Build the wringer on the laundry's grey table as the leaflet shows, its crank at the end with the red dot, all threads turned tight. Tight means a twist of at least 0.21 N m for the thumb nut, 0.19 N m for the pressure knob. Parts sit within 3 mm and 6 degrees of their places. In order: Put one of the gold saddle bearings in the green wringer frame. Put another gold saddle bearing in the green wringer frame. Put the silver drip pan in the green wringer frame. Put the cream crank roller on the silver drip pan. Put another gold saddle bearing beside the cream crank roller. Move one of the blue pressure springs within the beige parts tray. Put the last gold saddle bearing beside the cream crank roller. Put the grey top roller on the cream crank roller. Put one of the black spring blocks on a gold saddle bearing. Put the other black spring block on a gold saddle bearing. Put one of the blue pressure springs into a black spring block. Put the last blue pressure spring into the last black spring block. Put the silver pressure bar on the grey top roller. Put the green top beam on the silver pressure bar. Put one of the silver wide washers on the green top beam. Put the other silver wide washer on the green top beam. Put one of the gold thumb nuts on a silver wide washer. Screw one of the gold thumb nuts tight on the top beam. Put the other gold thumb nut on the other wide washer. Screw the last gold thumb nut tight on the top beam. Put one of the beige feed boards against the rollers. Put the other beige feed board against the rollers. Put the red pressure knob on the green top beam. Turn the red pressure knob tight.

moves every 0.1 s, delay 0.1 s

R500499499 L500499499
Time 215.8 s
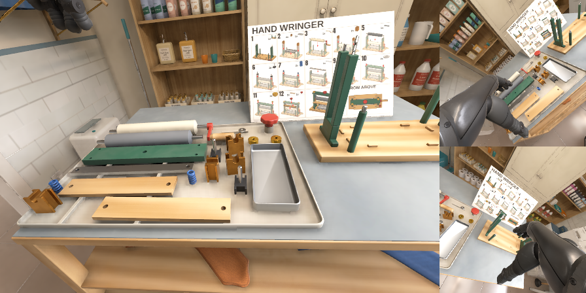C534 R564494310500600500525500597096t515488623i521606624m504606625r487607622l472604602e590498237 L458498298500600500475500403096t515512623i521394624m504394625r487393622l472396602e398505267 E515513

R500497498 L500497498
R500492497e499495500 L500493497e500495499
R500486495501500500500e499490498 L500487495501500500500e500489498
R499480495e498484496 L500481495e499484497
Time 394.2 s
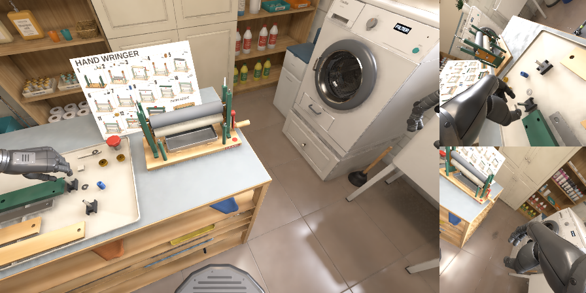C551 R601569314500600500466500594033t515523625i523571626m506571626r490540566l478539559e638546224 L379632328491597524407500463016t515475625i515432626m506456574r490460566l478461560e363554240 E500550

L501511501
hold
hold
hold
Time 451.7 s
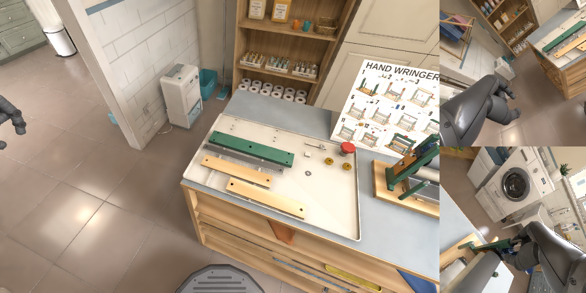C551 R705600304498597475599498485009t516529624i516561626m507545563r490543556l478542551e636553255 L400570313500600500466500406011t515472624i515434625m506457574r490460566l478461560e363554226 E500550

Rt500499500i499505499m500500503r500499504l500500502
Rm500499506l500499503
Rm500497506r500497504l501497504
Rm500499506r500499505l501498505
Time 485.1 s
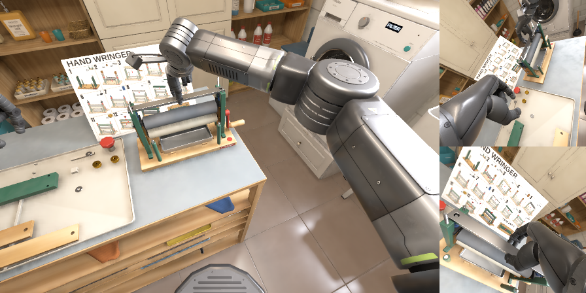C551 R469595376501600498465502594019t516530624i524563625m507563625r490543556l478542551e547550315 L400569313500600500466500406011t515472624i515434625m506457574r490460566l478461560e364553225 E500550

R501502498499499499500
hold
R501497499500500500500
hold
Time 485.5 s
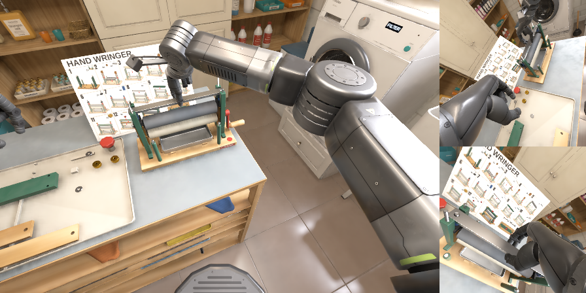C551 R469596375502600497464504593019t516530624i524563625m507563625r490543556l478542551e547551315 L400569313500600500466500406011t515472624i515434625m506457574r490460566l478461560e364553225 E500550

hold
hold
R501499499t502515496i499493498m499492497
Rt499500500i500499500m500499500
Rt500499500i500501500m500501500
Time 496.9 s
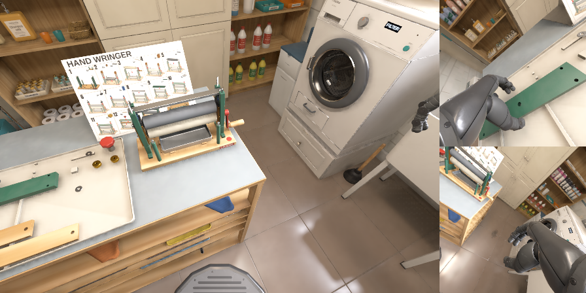C551 R602568313500600500465500594033t515523625i524570626m506571626r490540566l479539560e638552226 L328636316500600501539500408068t515495625i523412626m506411625r490460566l479461560e363554229 E500550

hold
hold
hold
L500507501
L500515501499500501500
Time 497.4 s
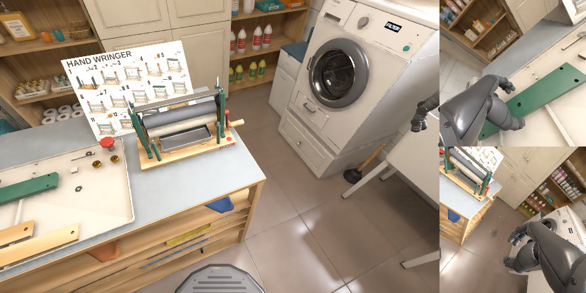C551 R602569313500600500465500594033t515523625i524570626m506571626r490540566l479539560e638552226 L328636316500600501539500408068t515495625i523412626m506411625r490460566l479461560e363554229 E500550

L501520502
L501517502
L500511501
hold
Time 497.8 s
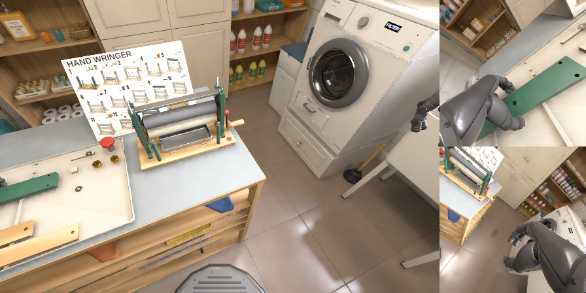C551 R602569313500600500465500594033t515523625i524570626m506571626r490540566l479539560e638552226 L328643316500600500539500408068t515495625i523412626m506411625r490460566l479461560e363554233 E500550

hold
hold
Lt500499500m500503500
Lt500496500i500503500m500505500
Lm500505500
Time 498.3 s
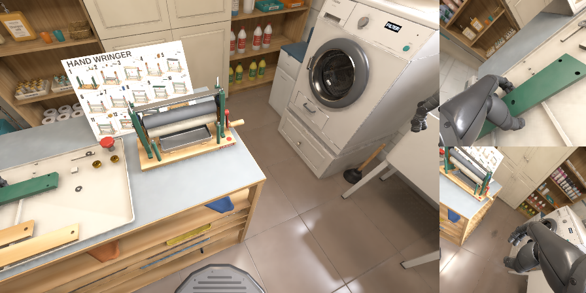C551 R602569313500600500465500594033t515523625i524570626m506571626r490540566l479539560e638552226 L328644316499600500539500408068t515495625i523412626m506412625r490460566l479461560e363554234 E500550

Lm500505500
Lt500497500i500503500m500505500
Lt500497500i500503500m500505500
Lt500497500i500503500m500501500
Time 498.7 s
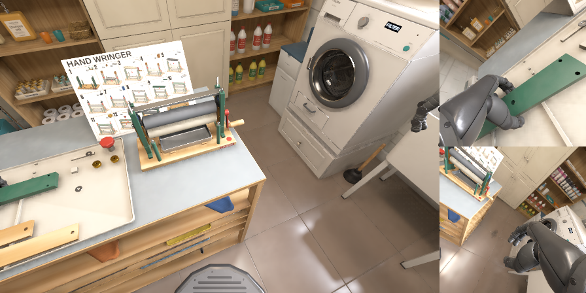C551 R602569313500600500465500594033t515523625i524570626m506571626r490540566l479539560e638552226 L328644316499600500539500408059t515491625i523415626m506418626r490460566l479461560e363554234 E500550

Lt500497500i500504500
Lt500496500i500504500
Li500504500
Lt500495499i500502499m500504499
Lt501484498i500508499m500510498r500500498l500499498
Lt502473495i499514498m500515497r500500497l501500497
Lt502471494i499515498m499515496l501500497
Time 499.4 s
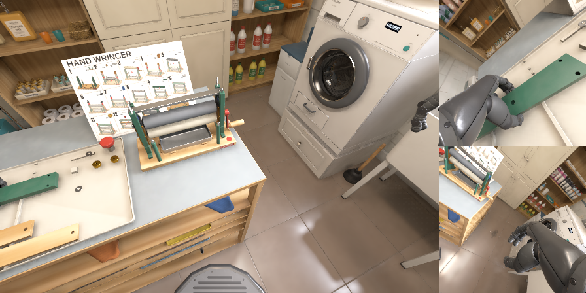C551 R602569313500600500465500594033t515523625i524570626m506571626r490540566l479539560e638552226 L328644316499600500539500408051t515486624i524420625m507420625r490460564l479461558e363554234 E500550

Lt502469493i499517498m499517496r500500497l501499497
Lr500500497l501500498
Li499516497l500500498
Lr500500497l500500498
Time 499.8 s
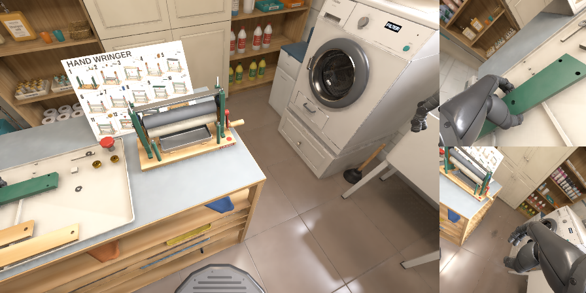C551 R602569313500600500465500594033t515523625i524570626m506571626r490540566l479539560e638552226 L328644316499600500539500408050t515486625i524421626m506421625r490460561l479461555e363554234 E500550

hold
Lr500499497l500499498
L501490501
L502473501
L507457508r500499498l500499499
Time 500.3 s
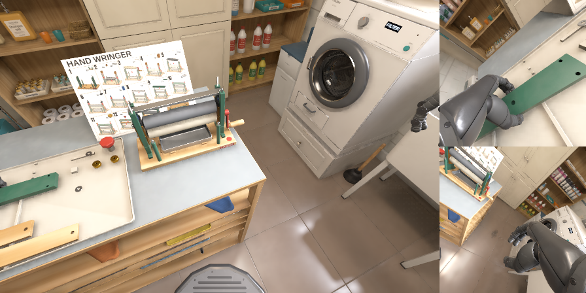C551 R602569313500600500465500594033t515523625i524570626m506571626r490540566l479539560e639552226 L329643316500600499539499408050t515486625i524421625m506421625r490459558l479460552e363554233 E500550

L519450517
L530450527
L536455533r499499499l500499499
L539460536
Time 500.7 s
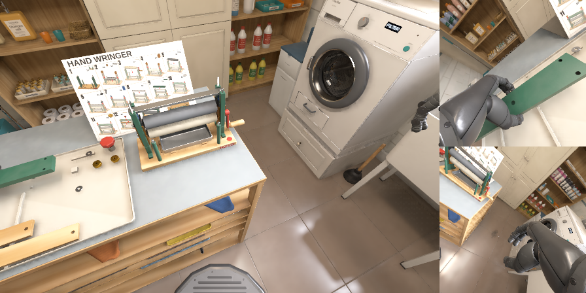C551 R602569313500600500465500594033t515523625i524570626m506571626r490540566l479539560e639552226 L336625323499600500539500408050t515486625i524421625m506421626r490458556l478459551e364553229 E500550

L540464536
L540465535
L542465535500501500500
L544466533
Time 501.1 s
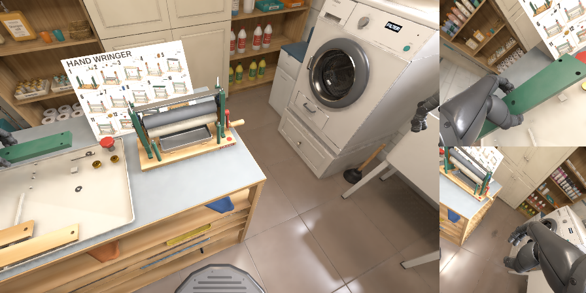C551 R602569313501600500465500594033t515523625i524570626m506571626r490540566l479539560e639552226 L351612336499600500539500408050t515486625i524421625m506421626r490458556l478458551e363553235 E500550

L545466533
Re500501500 L546466532e504492533
Re500502500 L546468531e506489535
Re500502500 L547468530e508488536
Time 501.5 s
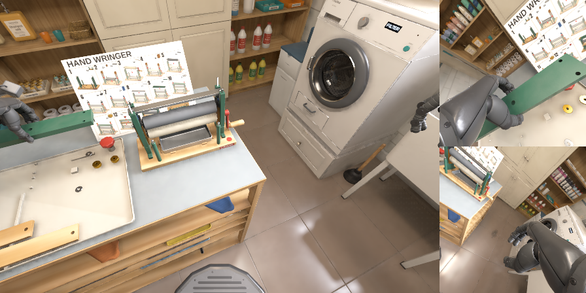C551 R602569313500600500465500594033t515523625i524570626m506571626r490540566l479539560e639552226 L368601349499600499539500408050t515486625i524421625m506421625r490458556l478458551e364552247 E500550

L549471529500501500500
L550471527
L551472526e516486539
L551474524e518483538
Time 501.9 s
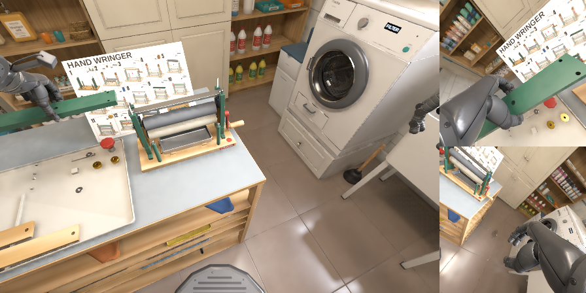C551 R602570313500600500465500594033t515523625i524570626m506571626r490540566l479539560e638553226 L387591360499600500538500407050t515486625i524421625m506421625r490458556l478458551e368548261 E500550

Re500498499 L553475523e513488523
L555476521500501500500e523486538
L556479520e526486538
L557481518e529484537
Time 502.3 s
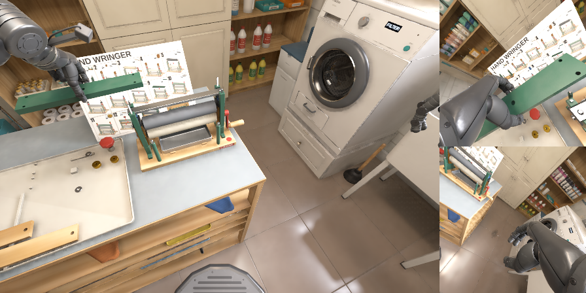C551 R602569313500600500465500594033t515523625i524570626m506571626r490540566l479539560e638552226 L407582369499600500537500407050t515486625i524421625m506421626r490458556l478458551e375542276 E500550

L558484515e530487534
L559486511e531489532
L561488509e533489530
L561491506501501500500e535490529
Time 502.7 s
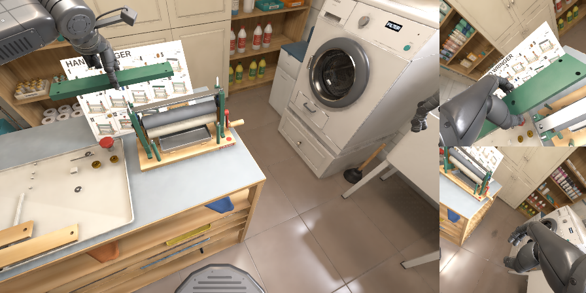C551 R602569313500600500465500594033t515523625i524570626m506571626r490540566l479539560e638552225 L433577375499600499537500407050t515486625i524421625m506421625r490458556l478458551e390536293 E500550

L560495503e536493527
L560497500e537494525
L560500498e538496523
L553505497e536497520
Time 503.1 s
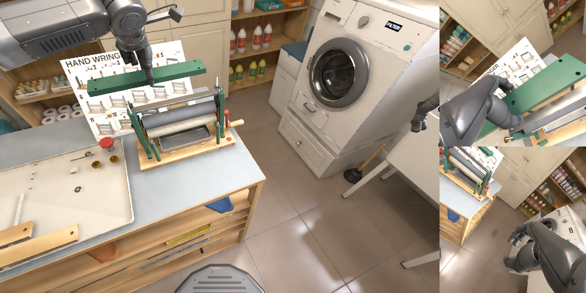C551 R602569313500600500465500594033t515523625i524570626m506571626r490540566l479539560e638552225 L457577376499600500536500407050t515486625i524421625m506421625r490458556l478458551e404534303 E500550

L538514497500501500500e525504514
L520516497e514505508
L506510498
L499500499500500499500
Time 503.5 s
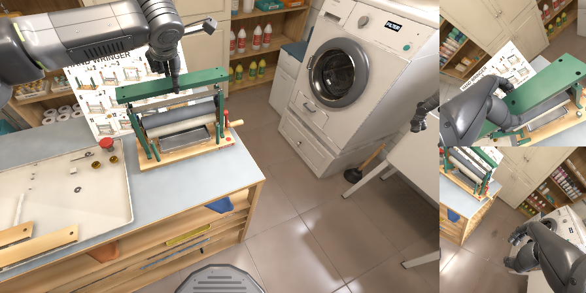C551 R602569313500600500465500594033t515523625i524570626m506571626r490540566l479539560e637552225 L467583376498600500536500407050t515486625i524421625m506421625r490458556l478458551e411535306 E500550

hold
hold
L500496498
hold
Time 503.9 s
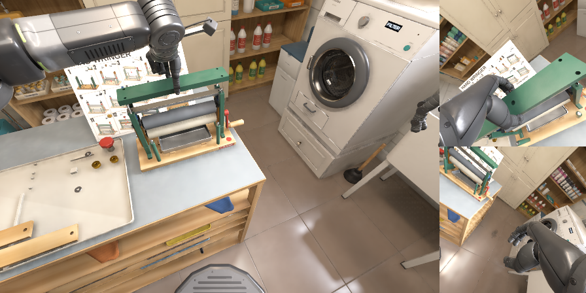C551 R602569313500600500465500594033t515523625i524570626m506571626r490540566l479539560e638552225 L468583376499600499536500407050t515486625i524421625m506421626r490458556l478458551e411535307 E500550

L499497498499500500500
L498498497497500500500
L498499497497500500500
hold
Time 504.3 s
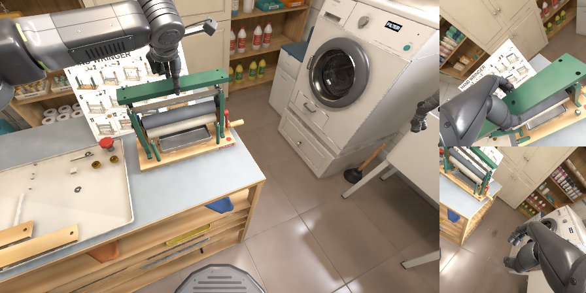C551 R602569313500600500465500594033t515523625i524570626m506571626r490540566l479539560e638552225 L467583375499600497536497407050t515486625i524421625m506421626r490458556l478458551e412535307 E500550

hold
hold
hold
hold
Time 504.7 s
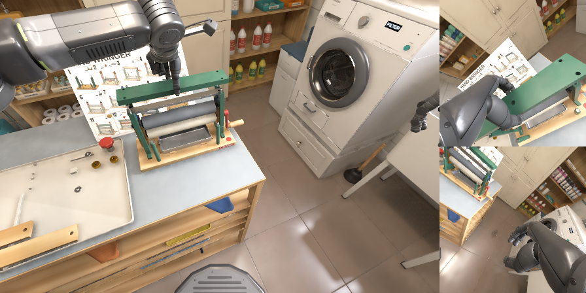C551 R602569313500600500465500594033t515523625i524570626m506571626r490540566l479539560e638552225 L467583375499600496536497407050t515486625i524421625m506421625r490458556l478458551e412535307 E500550

L498496498
L497496497
hold
hold
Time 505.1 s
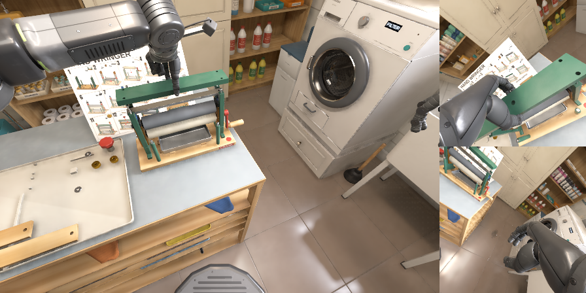C551 R602569313500600500465500594033t515523625i524570626m506571626r490540566l479539560e638552225 L467583375499600496536497407050t515486625i524421625m506421625r490458556l478458551e411535307 E500550

hold
L499497500
L500497500500499499500
hold
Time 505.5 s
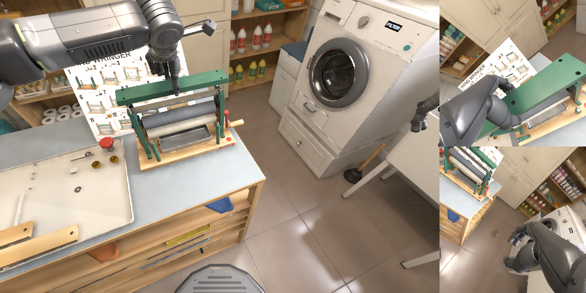C551 R602569313500600500465500594033t515523625i524570626m506571626r490540566l479539560e638552225 L467583375499600496536497407050t515486625i524421625m506421625r490458556l478458551e411536307 E500550

L499497499
hold
hold
hold
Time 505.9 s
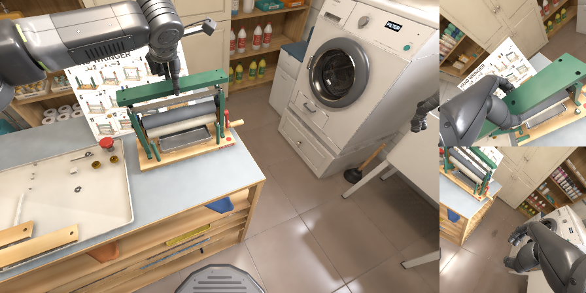C551 R602569313500600500465500594033t515523625i524570626m506571626r490540566l479539560e638552225 L467584375500600496537496407050t515486625i524421625m506421626r490458556l478458551e411536307 E500550

L499499499500501500500
L499501499500501501500
L499503499
L499503499
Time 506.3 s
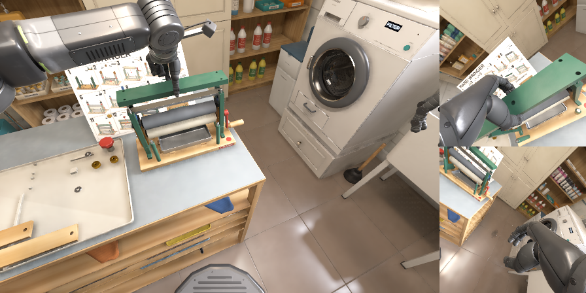C551 R602569313500600500465500594033t515523625i524570626m506571626r490540566l479539560e638552225 L467585375499600496536497407050t515486625i524421625m506421626r490458556l478458551e411536307 E500550

L499501498
hold
hold
L499496499
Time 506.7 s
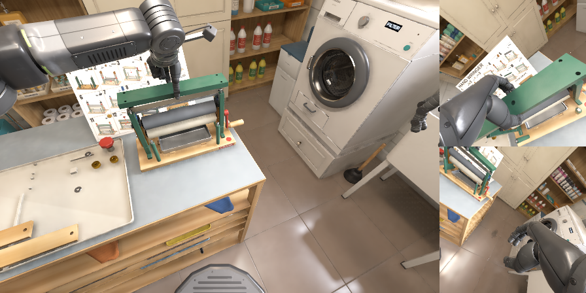C551 R602569313500600500465500594033t515523625i524570626m506571626r490540566l479539560e638552225 L467586375499600496536497407050t515486625i524421625m506421625r490458556l478458551e411537307 E500550

hold
L500501499
L500510499500500499500
L500515499
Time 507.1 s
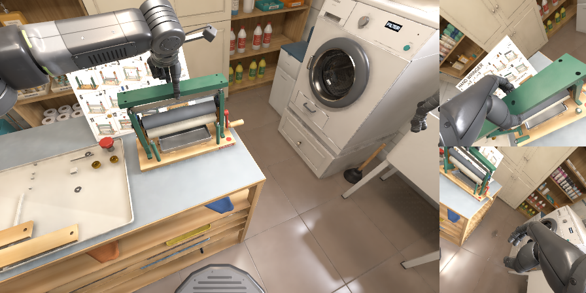C551 R602569313500600500465500594033t515523625i524570626m506571626r490540566l479539560e638552225 L467588375499600496536497407050t515486625i524421625m506421625r490458556l478458551e411538307 E500550

L499512499t503468492i498516497m500516495r500499500
L499506499
hold
hold
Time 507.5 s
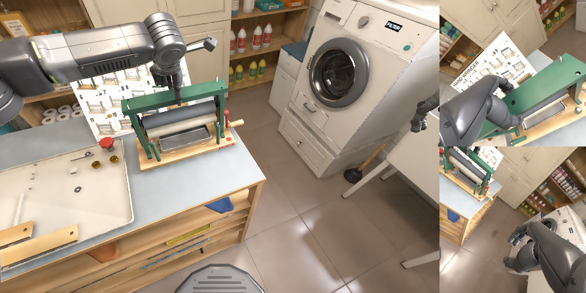C551 R602569313500600500465500594033t515523625i524570626m506571626r490540566l479539560e638552225 L467593375499600496536496407050t515486625i523421625m507421625r490457556l478458551e411540308 E500550

hold
L499499499t501484497i499508499m500508498
Lt499500500i500501500m500501500
Lt500501500i500499500m500499500
Lt500501500i500498500m500498500
L499499498t500501500i500498500m500498500
Lt500502500i500497500m500497500
Lt500506500i500493500m500494500r500502504l501502502
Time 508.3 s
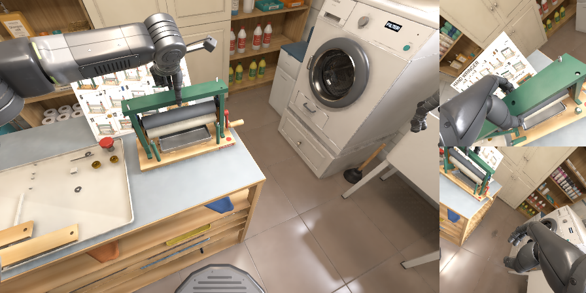C551 R602569313500600500465500594033t515523625i524570626m506571626r490540566l479539560e638552225 L467592376500600496536496407055t515489625i523419625m507419626r490457556l478458551e411540308 E500550

Lt500505500i500494500r500501503l500501502
Lt500502500i500498500m500497500r500502507l500501504
Lr500500504l500501503
Lr500500504l501502504
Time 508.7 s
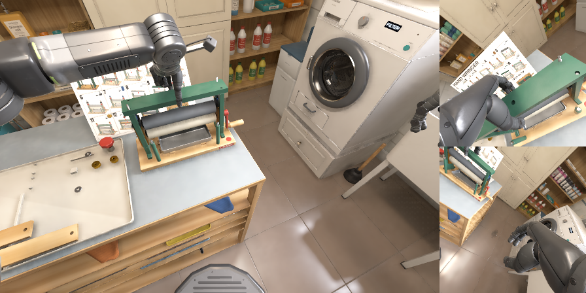C551 R602569313500600500465500594033t515523625i524570626m506571626r490540566l479539560e638552226 L467592376500600496536496407066t515494625i523413625m507413626r490458560l478459553e411540308 E500550

Lr500500502l501502503
Lr500500502l501501504
Lr500500502l500500502
Lr500500502
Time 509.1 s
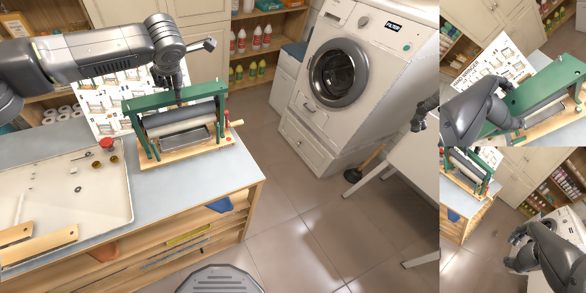C551 R602569313500600500465500594033t515523625i524570626m506571626r490540566l479539560e638552226 L467593375499600496536496407064t515493625i523414625m507413626r490459564l479461558e411541308 E500550

Lr500501501l500500501
Lr500501501
hold
L499500500
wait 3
L499491499
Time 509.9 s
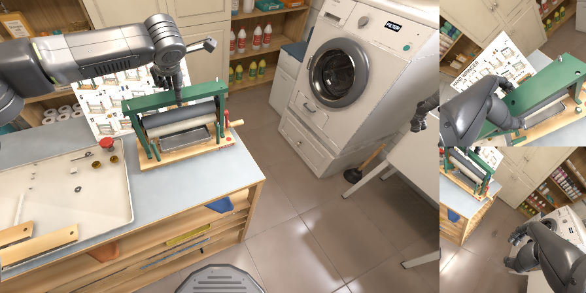C551 R602569313500600500465500594033t515523625i524570626m506571626r490540566l479539560e638552226 L467593376499600496536496407064t515493625i523414625m507413626r490460566l478461560e411541308 E500550

L499484499
L499479500e503486499
L499481500e503487499
L499487499e501493499
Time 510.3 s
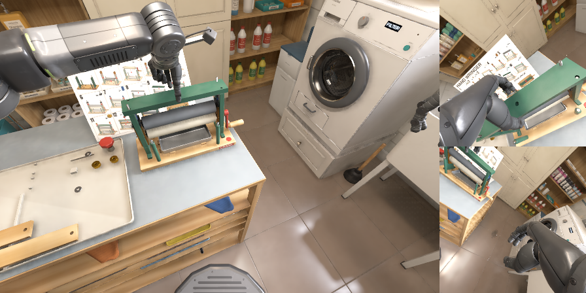C551 R602569313500600500465500594033t515523625i524570626m506571626r490540566l479539560e638552226 L467587376500600496536496407064t515493625i523414625m507413626r490460566l478461560e411538308 E500550

L499494499
hold
hold
Li500499500m500501500
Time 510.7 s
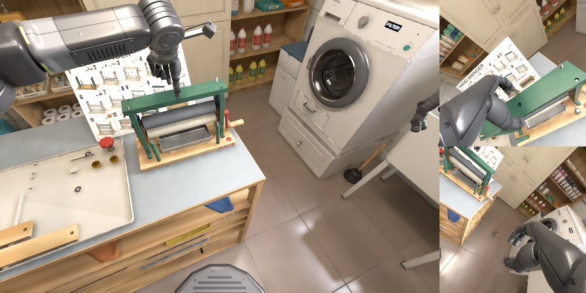C551 R602569313500600500465500594033t515523625i524570626m506571626r490540566l479539560e638552226 L467585376499600496536496407064t515493625i523414625m507413626r490460566l478461560e411536307 E500550

Lt500504500i498494501m499513496
Lt500511500i495487500m498534479
Lt500516499i494485499m499539461
Lt500515498i494489498m501528459
Li496494498
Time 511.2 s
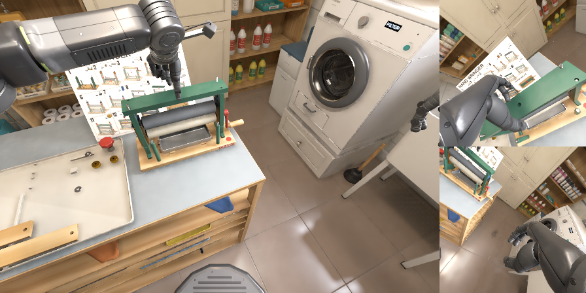C551 R602569313500600500465500594033t515523625i524570626m506571626r490540566l479539560e638552226 L467585376499600496536496407064t515503625i519401626m505446605r490460566l478461560e411536307 E500550

hold
Lm500501494
Li500499500m500499495
hold
